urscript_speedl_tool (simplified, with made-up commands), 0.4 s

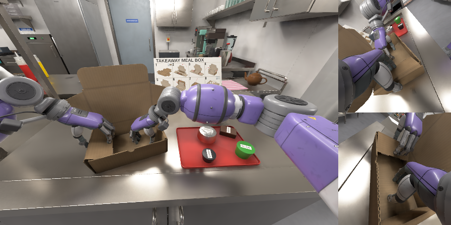R -103 358 313, 0 100 0, -98 0 20, 45, tips 15 17 124, 21 77 125, 4 77 125, -13 78 121. L -252 311 271, -1 100 0, -94 -1 -34, 54, tips 15 -13 125, 21 -82 126, 4 -82 125, -12 -82 122. Base. Head -14 34. Camera 1273, 0 56 83, 100 0 0

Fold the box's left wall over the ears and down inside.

right: speedl(in_tool([0.000, 0.000, 0.000, 0.00, 0.00, 0.00]), a=5)
right: rq_move(135)
right: set_thumb([0.000, -0.003, 0.000])
right: set_index([0.001, -0.003, 0.000])
right: set_middle([0.000, 0.000, 0.000])
right: set_ring([0.000, 0.000, 0.000])
left: speedl(in_tool([0.002, 0.009, 0.038, 0.03, 0.00, -0.01]), a=5)
left: rq_move(112)
left: set_thumb([0.000, 0.000, 0.000])
left: set_index([0.000, 0.000, 0.000])
left: set_middle([0.000, 0.000, 0.000])
left: set_ring([0.000, 0.000, 0.000])
set_base([0.000, 0.000, 0.000])
set_head([0.00, 0.00])
